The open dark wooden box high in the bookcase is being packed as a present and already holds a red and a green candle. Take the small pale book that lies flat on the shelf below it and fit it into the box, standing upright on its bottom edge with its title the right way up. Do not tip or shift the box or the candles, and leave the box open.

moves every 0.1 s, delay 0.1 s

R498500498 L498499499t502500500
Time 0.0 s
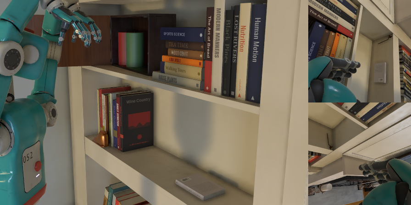C513 R448513475500600500598500480063t510492581i514569582m503570583r492570580l481569568e408519453 L446513522500600500402500520063t510508581i514431582m503430583r492430580l481431568e409522544

Lt515491500
L498500498t519481499
R497500499 Lt516472499
Lt509469496
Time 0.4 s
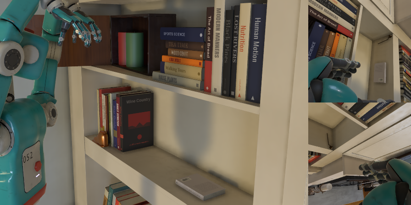C513 R448513475500600500598500480063t510492581i514569582m503570583r492570580l481569568e408519453 L446513522500600500402500520055t525496582i514431582m503430583r492430580l481431568e409522544

Lt506478496
Lt505487496
Lt505495497
Lt505498498
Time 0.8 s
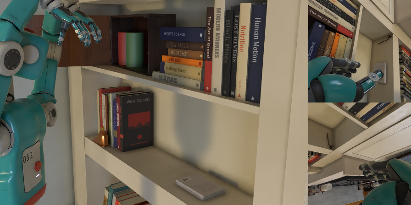C513 R447513475500600500598500480063t510492581i514569582m503570583r492570580l481569568e408519453 L446513522500600500402500520029t534470578i514431582m503430583r492430580l481431568e409522544

Lt505499498
Lt505499497
Lt508498495
Lt514496489
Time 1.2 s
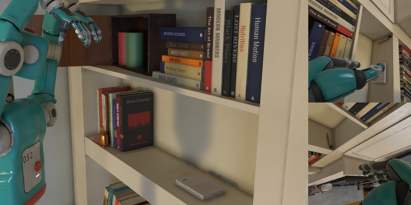C513 R447513475500600500598500480063t510492581i514569582m503570583r492570580l481569568e408519453 L446513522500600500402500520028t539468576i514431582m503430583r492430580l482431567e409522544

Lt517494486
Lt514494485
hold
L496499498
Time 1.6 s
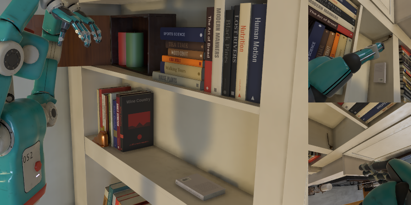C513 R447513475500600500598500480063t510492581i514569582m503570583r492570580l481569568e408519453 L446513522500600500402500520021t558462559i514431582m503430583r492430580l481431568e409522544

hold
L496499498
hold
hold
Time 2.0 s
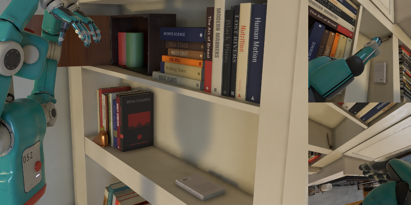C513 R447513475500600500598500480063t510492581i514569582m503570583r492570580l481569568e408519453 L445513521500600500402500520020t560461556i514431582m503430583r492430580l481431568e409522544

hold
L498500498
R498503498e501504501 L498503498e501504500
R498509498e501509501 L498508498e501509500
R498515498e500515501 L498514499e501515500
R497519499e500519500 L498518499e500519500
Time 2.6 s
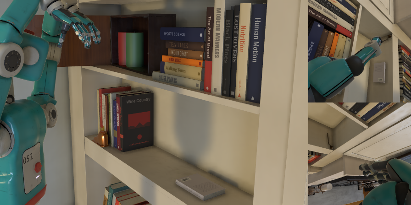C513 R448514475500600500598500480063t510492581i514569582m503570583r492570580l481569568e408520453 L445514521500600500402500520020t560461556i514431582m503430583r492430580l481431567e409524544

R497524499e499520494 L497523499e500523503
R497528498e497519488 L497527498e499525506
R498525498e498520492 L498525498e500524504
R498522498e500521498 L498522498e500522502
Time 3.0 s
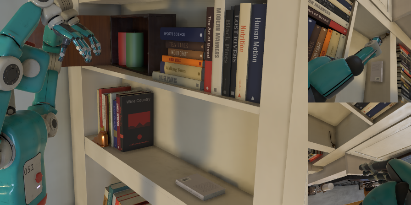C513 R448524475500600500598500480063t510492581i514569582m503570583r492570580l481569568e407528450 L445524521500600500402500520020t560461556i514431582m503430583r492430580l481431567e409533545

R498521499e501521500 L498521499e501521501
R498520499e501521501 L498520499e501521499
R498520499e501521501 L498520499e501521500
R498520498e500521501 L498519499e500520499
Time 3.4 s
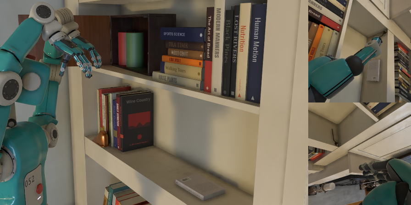C513 R448533475500600500598500480063t510492581i514569582m503570583r492570580l481569568e407537450 L445533521500600500402500520020t560461556i514431582m503430583r492430580l481431567e409542546

R498519498e501521502 L497519499e500520498
R497520498e501521500 L497520498e500521500
R497521498e501521500 L498520498e501521500
R498521498e500522501 L498520498e501521500
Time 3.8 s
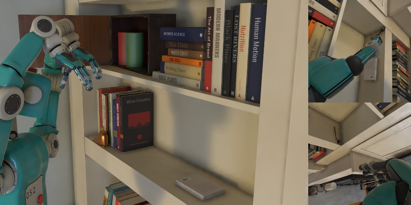C513 R448542475500600500598500480063t510492581i514569582m503570583r492570580l481569568e407545450 L445542521500600500402500520020t560461556i514431582m503430583r492430580l481431567e409551545

R498521499e501522501 L498521499e501521500
R498521499e501522501 L498521499e501521500
R498522499e500522500 L498521499e501522500
R498522499e500522500 L498521498e501522500
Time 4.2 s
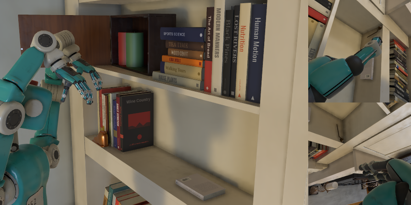C513 R448551475500600500598500480063t510492581i514569582m503570583r492570580l481569568e408554450 L445551521500600500402500520020t560461556i514431582m503430583r492430580l481431567e409560545

R498520498e501522501 L498520498e500521499
R498520498e501521501 L498520499e500521500
R498520499e501521501 L498520499e500521500
R497518499e502522504 L498518499e501520498
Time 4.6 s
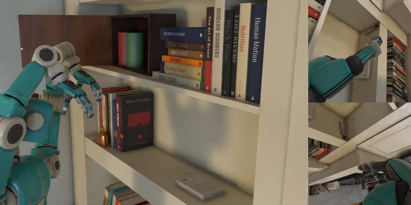C513 R448560475500600500598500480063t510492581i514569582m503570583r492570580l481569568e408563450 L445560521500600500402500520020t560461556i514431582m503430583r492430580l481431567e409568545

R497513499e504523513 L498513499e502517493
R498508498e503516511 L498507499e502510495
hold
R498500499
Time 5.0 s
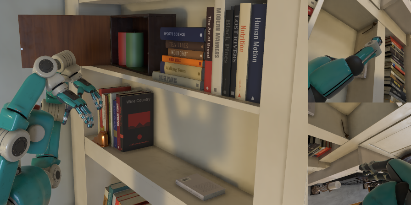C513 R447566475500600500598500480063t510492581i514569582m503570583r492570580l481569568e408572453 L445565521500600500402500520020t560461556i514431582m503430583r492430580l481431567e409575543

hold
hold
hold
L502511503500499498500
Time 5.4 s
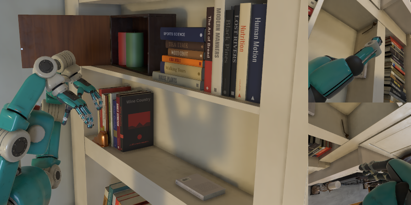C513 R447566475500600500598500480063t510492581i514569582m503570583r492570580l481569568e408571453 L445565521500600500402500520020t560461556i514431582m503430583r492430580l481431567e409575543

L507523508500498497500
L512535514500497496500
L515544517500496495500
L517549518500495494500
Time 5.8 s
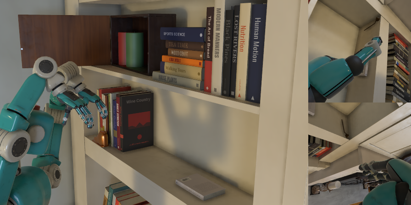C513 R447566475500600500598500480063t510492581i514569582m503570583r492570580l481569568e408572453 L449576526505600500401505516020t560461556i514431582m503430583r492430580l481431567e409581552

L517549518501495494500
L518549517501496494500
L518549517501496493500
L521548517500495493500
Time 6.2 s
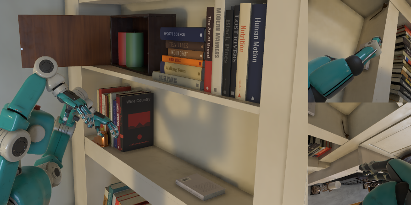C513 R448566475500600500598500480063t510492581i514569582m503570583r492570580l481569568e408571453 L458597534513599501401513510020t560461556i514431582m503430583r492430580l481431567e412598566

L524547516500495493500
L528545514500495492500e533567497
Re501500501 L532542512501494492500e523561492
L536538511501493491500e509550491
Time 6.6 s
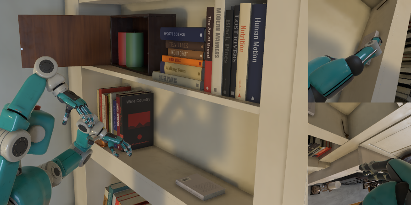C513 R448566475500600500598500480063t510492581i514569582m503570583r492570580l481569568e408572453 L470617541524597502403524503020t560461556i514431582m503430583r492430580l481431567e425624570

L540532509501492490500e502535492
L546526506500492490500e503518494
L550519503500492490500e509505495
L554513501501492489500e516497494
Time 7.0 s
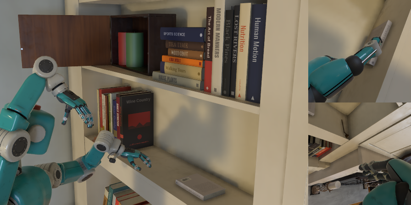C513 R447565475500600500598500480063t510492581i514569582m503570583r492570580l481569568e408571452 L488630545536593505407536492020t560461556i514431582m503430583r492430580l481431567e428639567

L555509500501492489500e525500487
L553507499500492490500
L549505497500493490500
L538503497501495492500
